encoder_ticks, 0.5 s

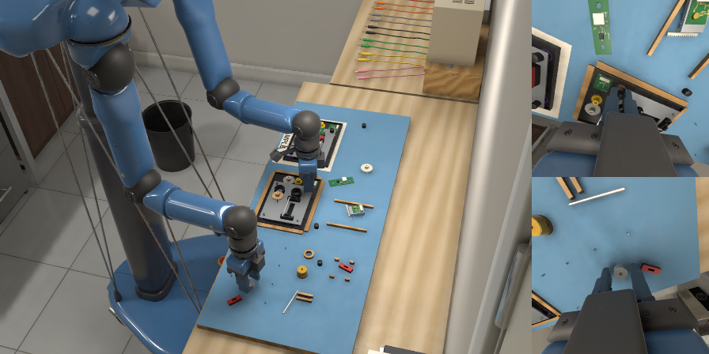R joints 18 -5 111 0 -105 -3, 386 -312 44, 0 0 -100, -26 -97 0, 36. L joints -25 8 97 0 -105 40, 445 44 52, 0 0 -100, 26 -97 0, 12. Torso joints 720. Base. Camera 821 -1246 1400, -26 67 -70, 95 30 -7
2248,1988,3305,2051,851,2019,36,1761,2136,3154,2048,857,2507,12,720,0,0,2048

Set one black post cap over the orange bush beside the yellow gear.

2247,1992,3301,2051,850,2020,36,1763,2137,3124,2049,883,2506,0,719,0,0,2048
